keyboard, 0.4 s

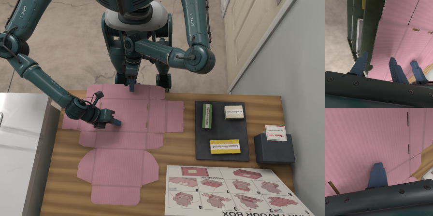R -217 903 239, 54 84 -3, 84 -54 -3, 0. L -160 904 419, -13 86 -50, -3 -51 -86, 51. Base. Camera 920, -2 95 32, 100 3 0

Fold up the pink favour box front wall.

R> f1 w1 L> a1 r6 s14
